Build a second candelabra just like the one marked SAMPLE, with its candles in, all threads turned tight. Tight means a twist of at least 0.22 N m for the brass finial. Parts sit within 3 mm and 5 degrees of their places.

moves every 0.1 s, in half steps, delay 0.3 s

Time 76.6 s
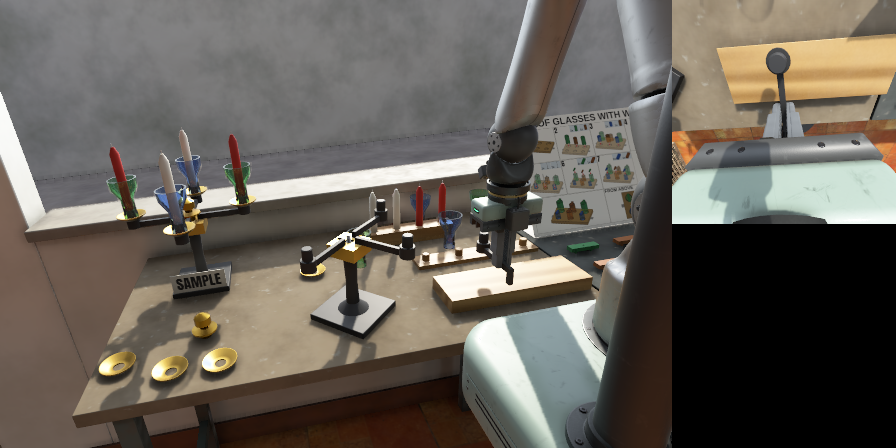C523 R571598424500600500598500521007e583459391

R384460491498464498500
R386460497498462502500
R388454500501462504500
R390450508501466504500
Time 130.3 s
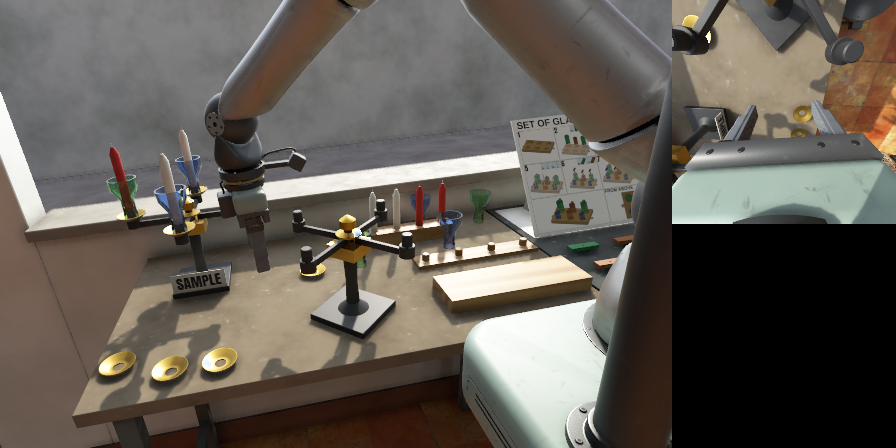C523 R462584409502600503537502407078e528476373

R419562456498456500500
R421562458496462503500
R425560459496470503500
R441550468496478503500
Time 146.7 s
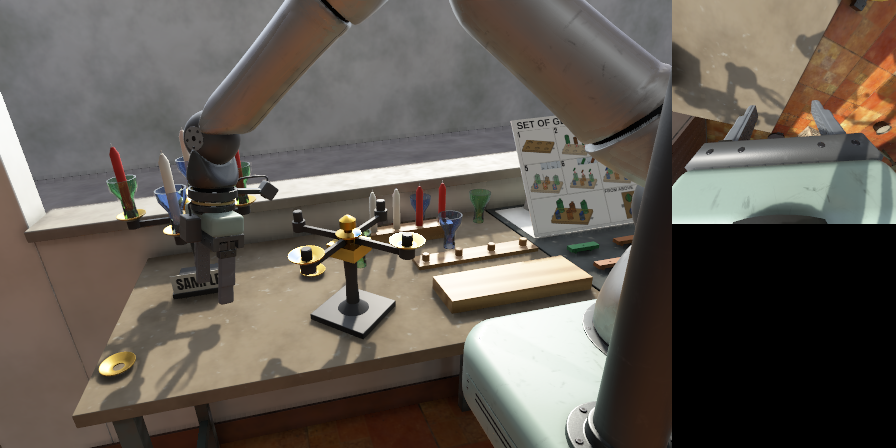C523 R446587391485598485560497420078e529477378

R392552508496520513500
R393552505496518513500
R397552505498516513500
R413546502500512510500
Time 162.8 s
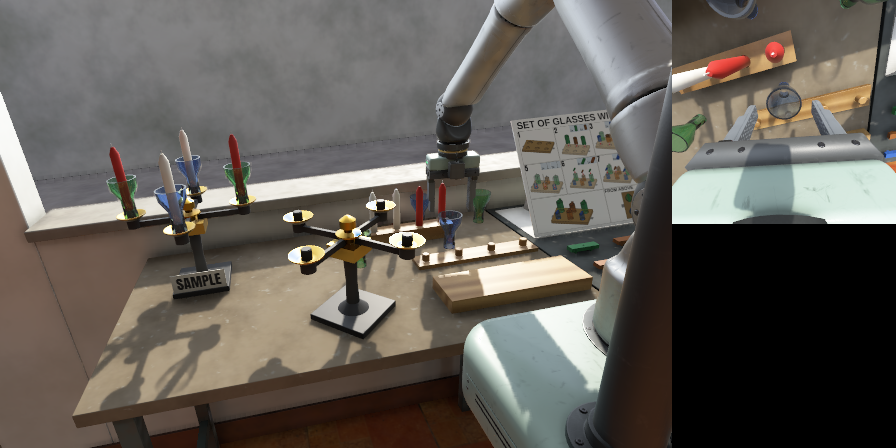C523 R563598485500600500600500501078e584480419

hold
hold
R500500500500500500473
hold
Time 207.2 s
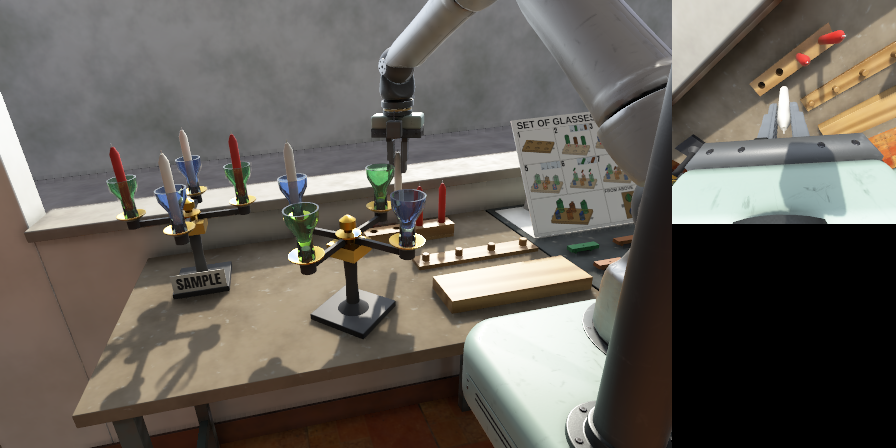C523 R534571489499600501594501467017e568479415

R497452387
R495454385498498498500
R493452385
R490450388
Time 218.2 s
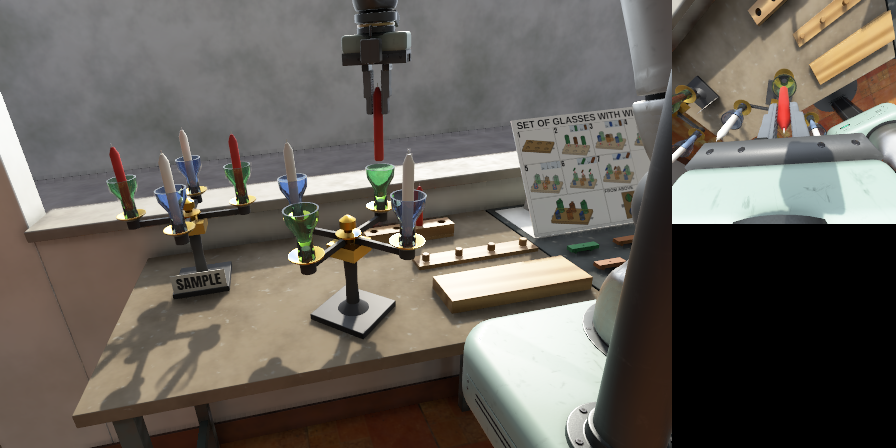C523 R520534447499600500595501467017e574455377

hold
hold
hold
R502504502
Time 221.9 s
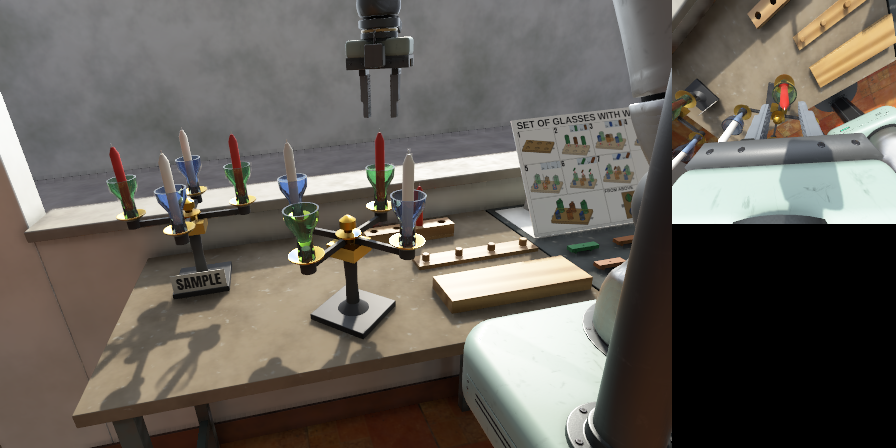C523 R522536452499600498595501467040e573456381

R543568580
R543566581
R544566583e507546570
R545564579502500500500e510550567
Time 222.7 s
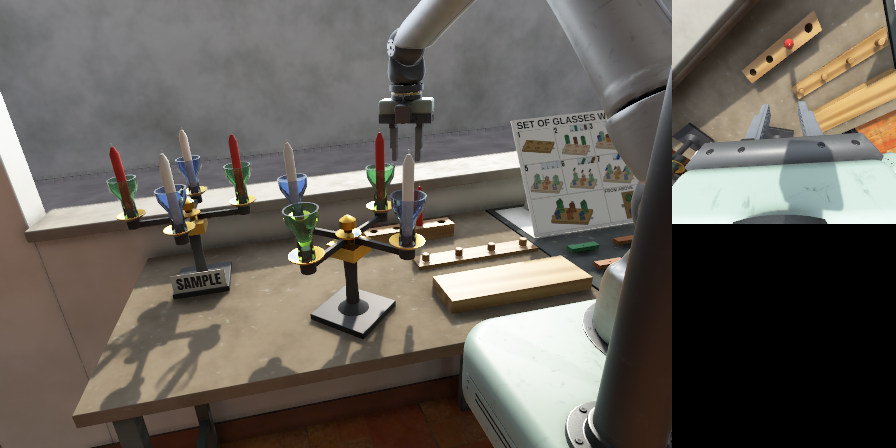C523 R539566485499600499595500467040e571473409

R515530528502500500500
R506512511
hold
hold
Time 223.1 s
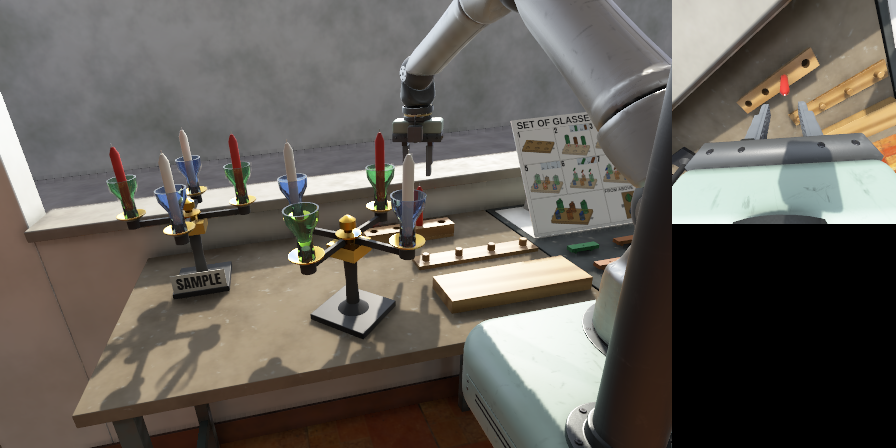C523 R547580500500600499595499468040e573485421

hold
hold
R500522500
R500544500
R500556500
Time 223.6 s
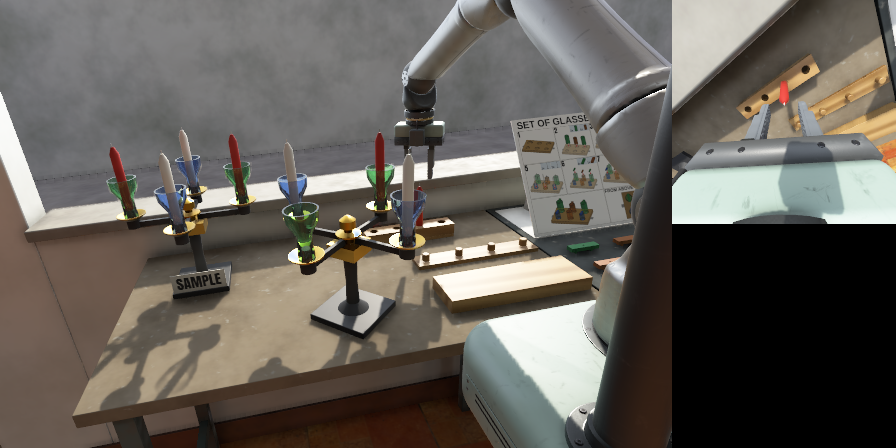C523 R548581501500600500595500467040e573486422

R500556498
R500552498
R500544498
R500526500
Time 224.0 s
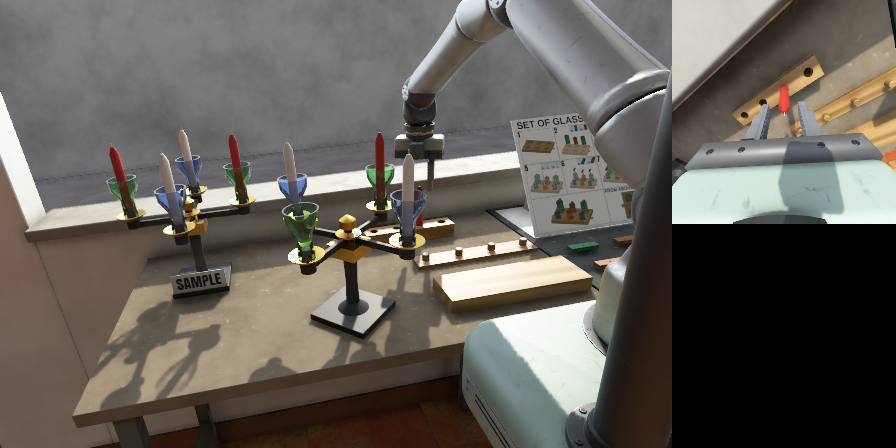C523 R548591501500600500595500467040e572489424

hold
hold
hold
hold
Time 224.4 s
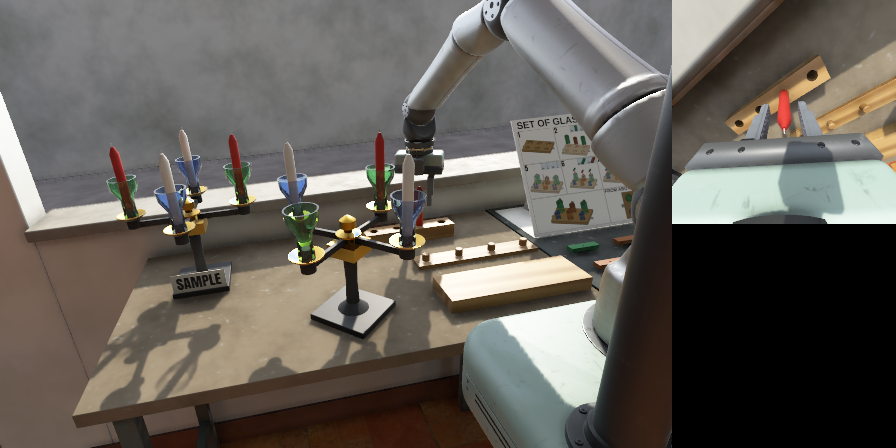C523 R548599501500600500595500467040e571493427

R500500500500500500473
hold
hold
hold
R500494500
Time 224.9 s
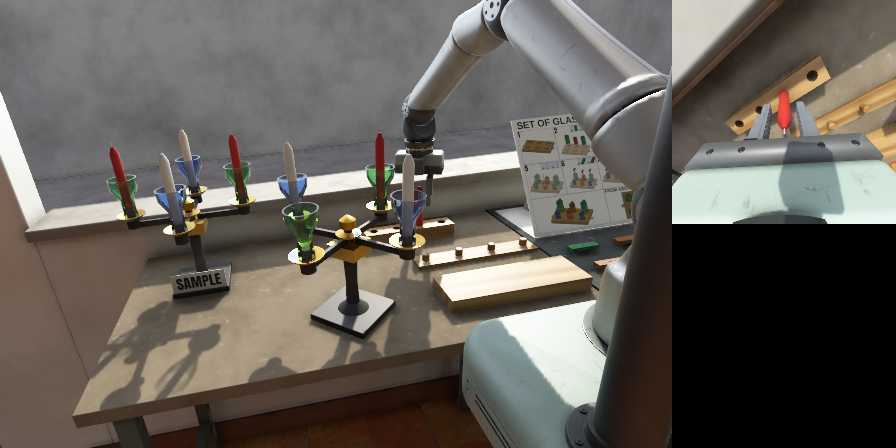C523 R548598501500600500595500467019e571493427

R500466500
R498434498
R488408490
R474396480
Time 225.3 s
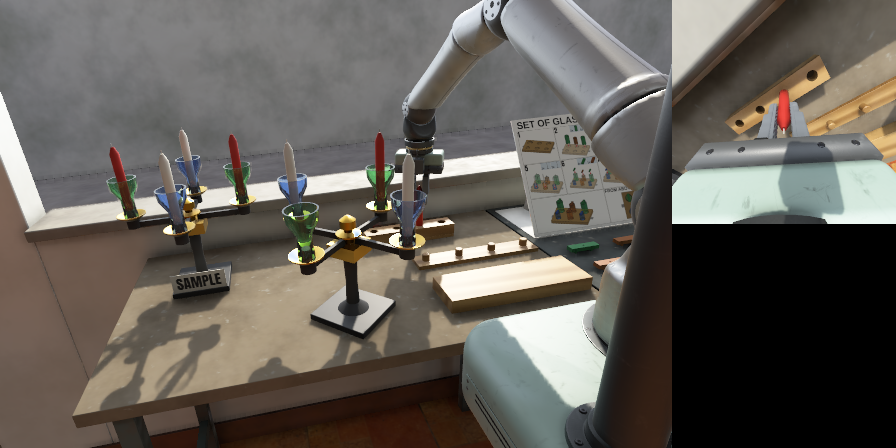C523 R548597501500600500595500467017e571493427

R452404462
R435420445500500500500
R425438433
R421450425
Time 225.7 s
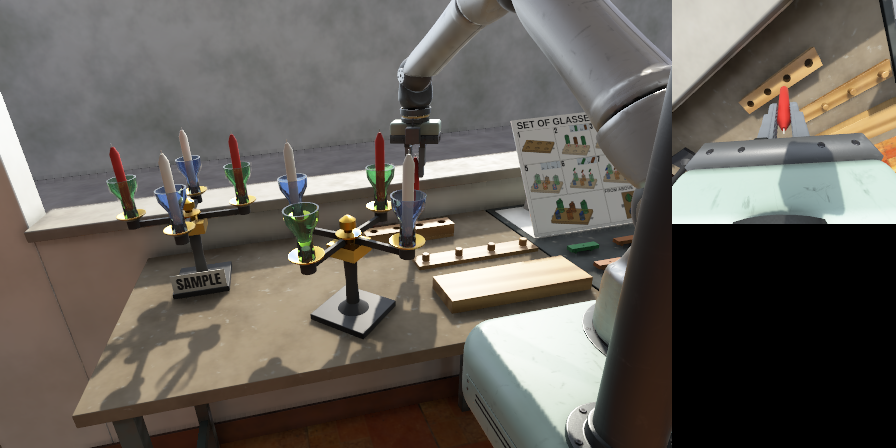C523 R544577498500600500594500467017e571484420

R422458419
R425460412
R430462409
R434464406
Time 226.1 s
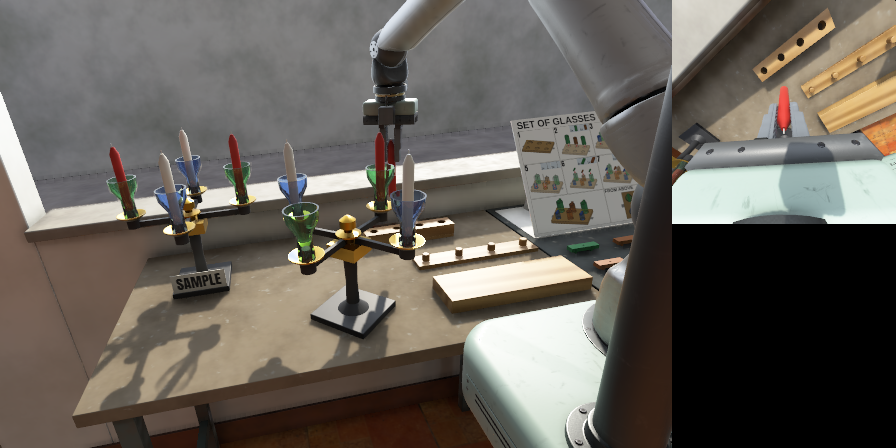C523 R527564482500600500594500467017e566474408

R438462404
R441460401
R445458400498500500500
R447456402
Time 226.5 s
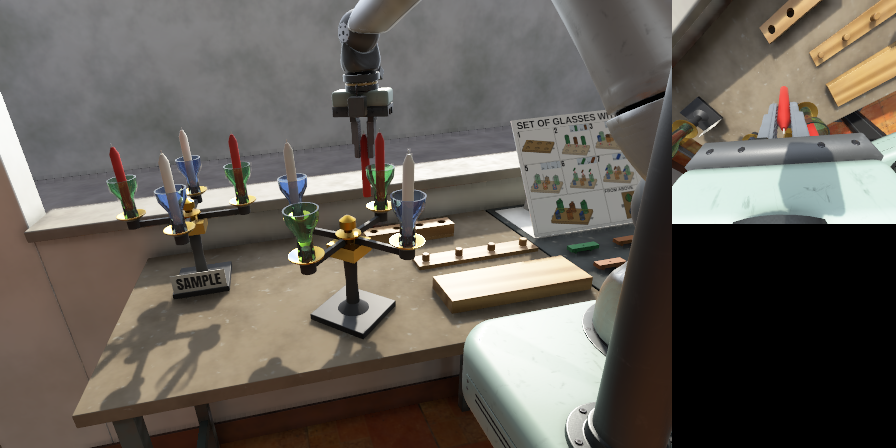C523 R512555462500600500594500467017e563466395

R451452401
R455448400
R460442402
R462438405
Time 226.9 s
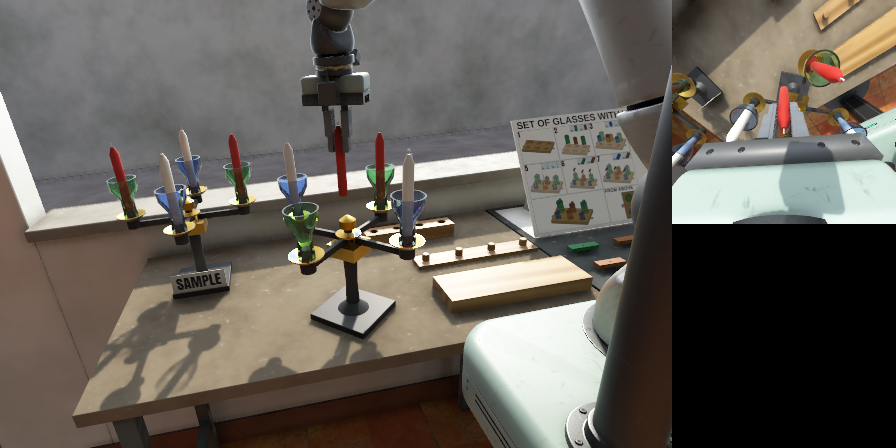C523 R500546440500600500594500467017e563459382

R464436405
R468440406
R474462415
R479492431
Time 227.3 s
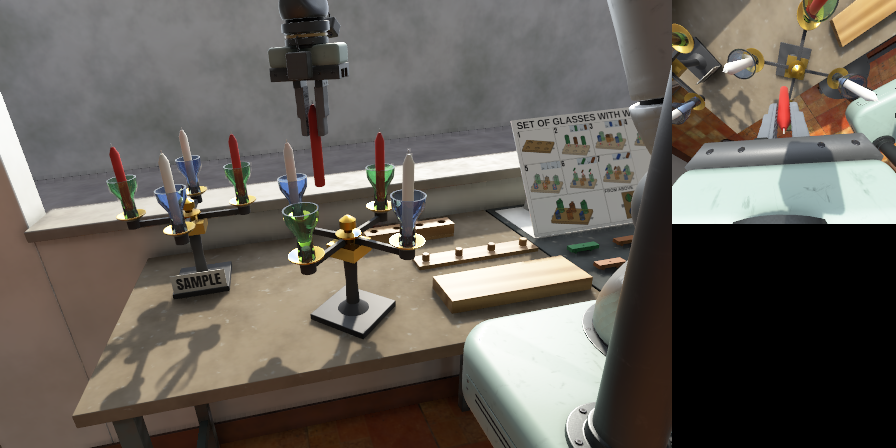C523 R491532418500600500594500467017e565455371

R488540455
R494578477
R499584492
R500566498
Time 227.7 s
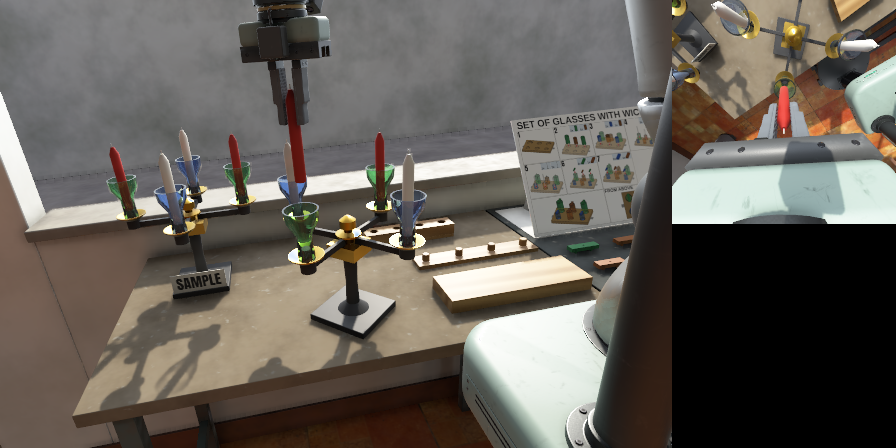C523 R486527401500600500594500467017e568453364

R500534500
R500510500
hold
hold
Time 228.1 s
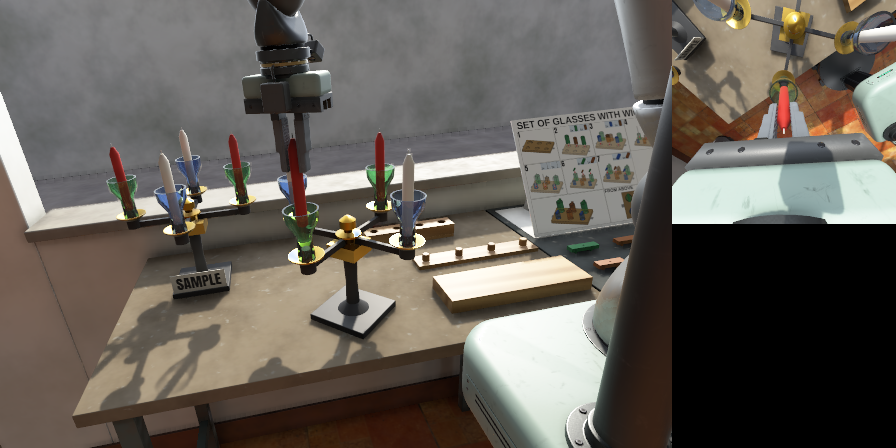C523 R486543399500600499594500467017e565454366

R500500502
R500504500502500498500
R498510500
R498512498502500500500
R500510498504500499500
R500510498
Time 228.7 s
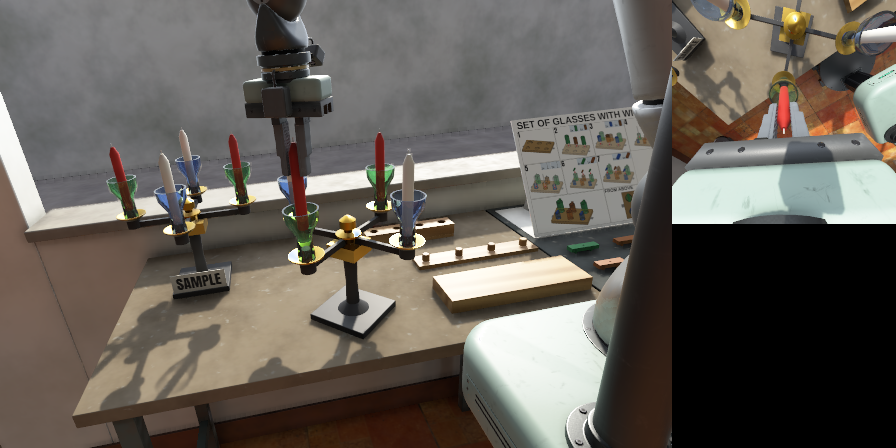C523 R486544399500600500594500467017e564454366

R498512500
R500512502
R500510500
R500510500
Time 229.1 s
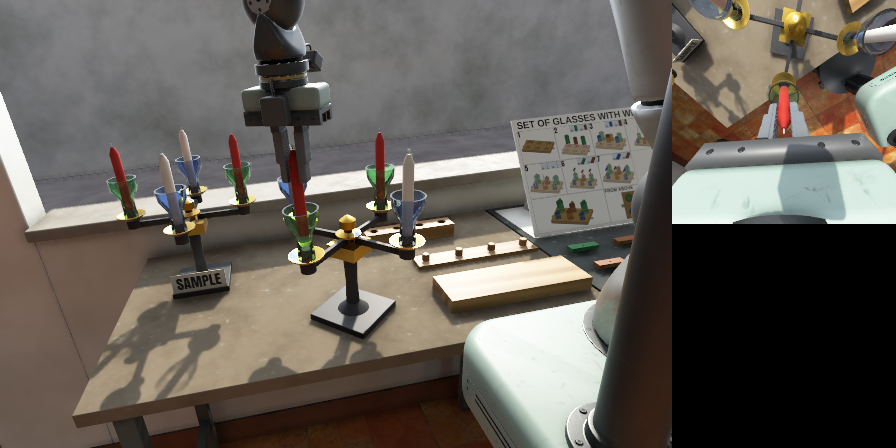C523 R485546398501600502595500467017e563455366

R500510500
R500512500
R500512500
R500512500
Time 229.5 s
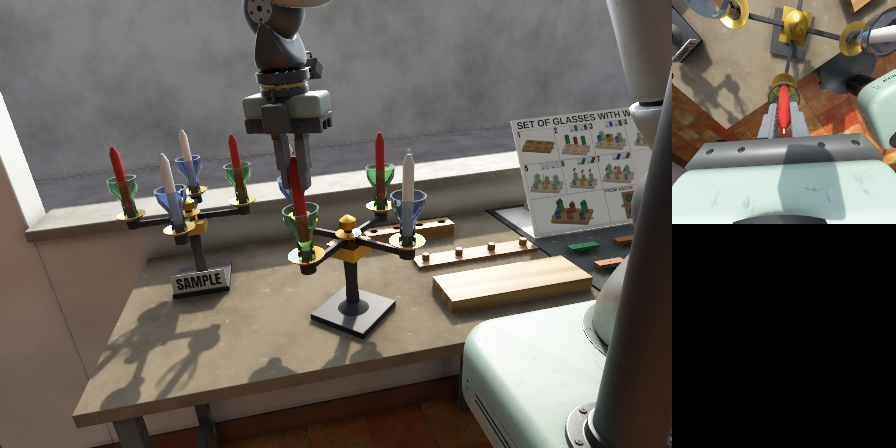C523 R485549399501600502595499467017e562455367

R500510500
R500510500
hold
R500502500
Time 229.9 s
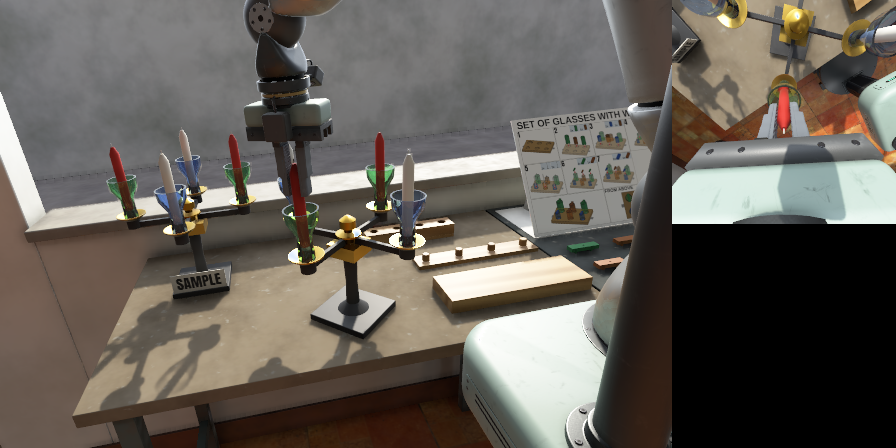C523 R485551399501600502595499467017e561455367

hold
hold
R500502500500500500533
hold
R500500500
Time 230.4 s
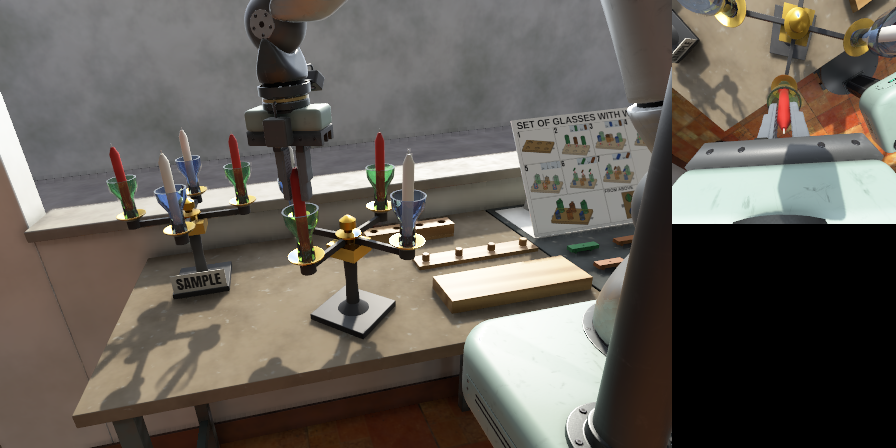C523 R485553399501600502595500467017e561456368

hold
R500488500
R500464500
R500436500
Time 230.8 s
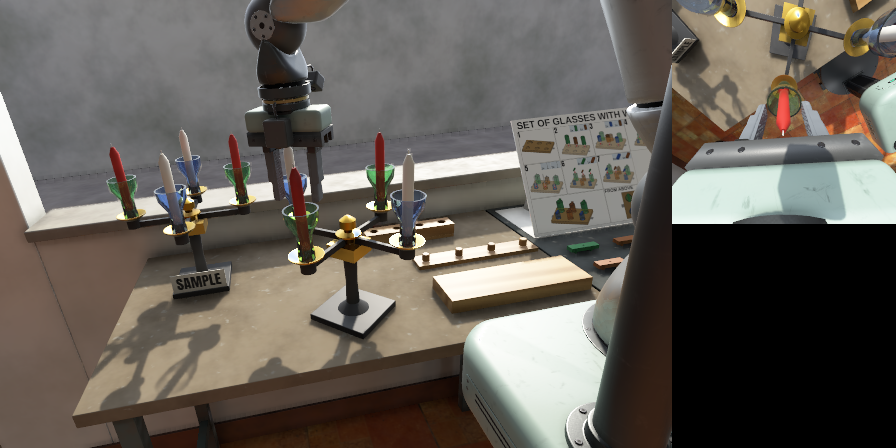C523 R485553399501600502595500467050e561456368

R500416500
R500408502500500498500
R504416501
R502436502500502498500
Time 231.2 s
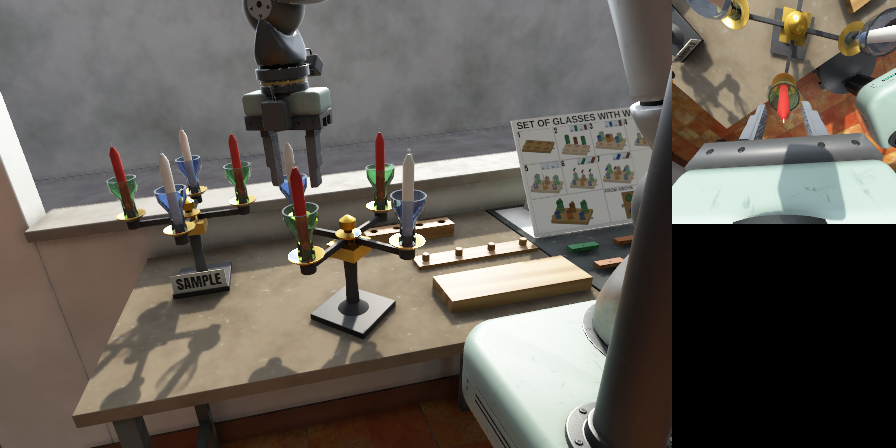C523 R485545399501600502595500467050e563455366

R500462500500500500500
R496486499
hold
hold
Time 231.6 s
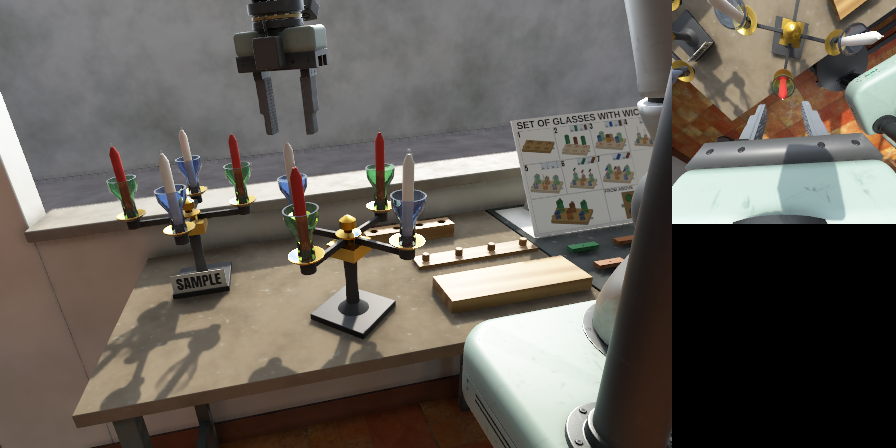C523 R486527399502600502594499467050e567453364

hold
hold
hold
hold
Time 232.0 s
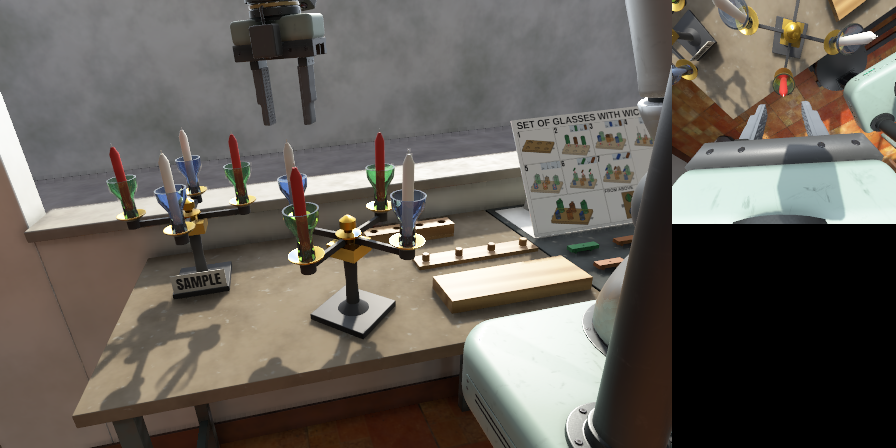C523 R485525399502600502595499467050e567453363

hold
hold
hold
hold
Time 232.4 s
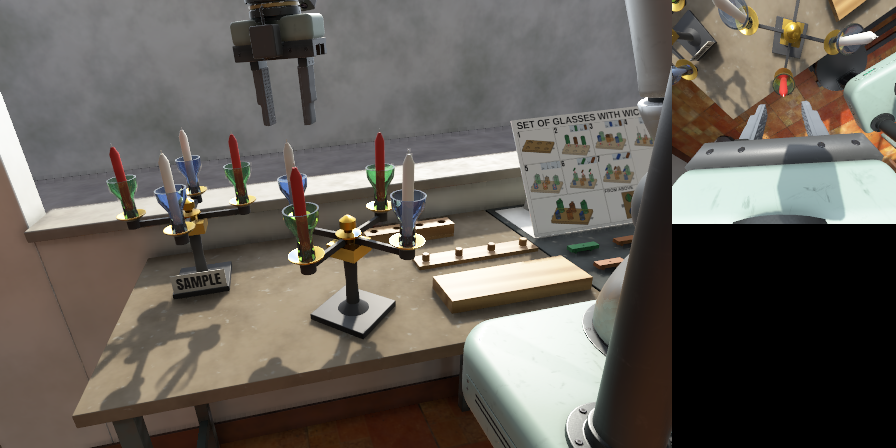C523 R485525399502600502595499467050e567453363

hold
hold
hold
hold
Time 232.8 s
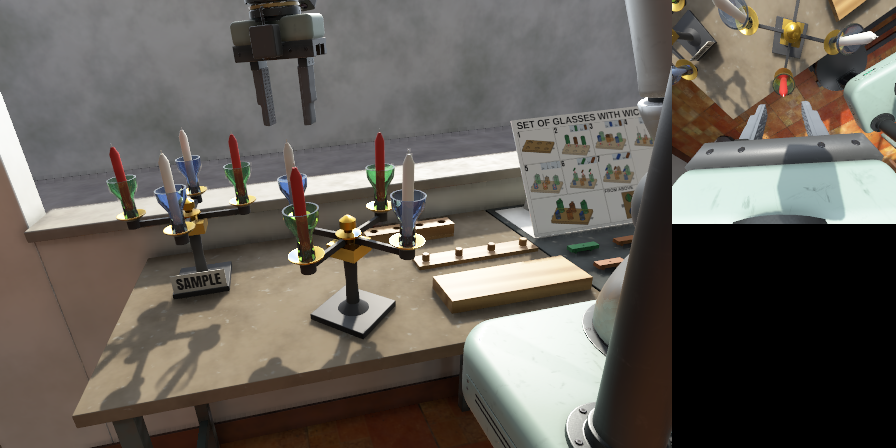C523 R485525399502600502595499467050e567453363

done
